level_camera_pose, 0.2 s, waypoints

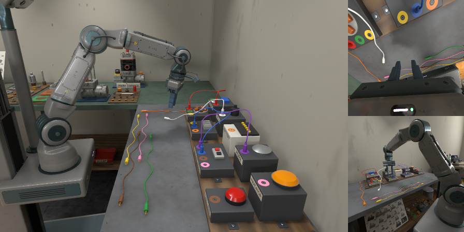R -9 364 1056, -18 98 5, -28 0 -96, 28. Camera 495, 0 37 93, 100 0 0
R498591514482598505472500404028

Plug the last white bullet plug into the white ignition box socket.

R502603533449581528452500412028
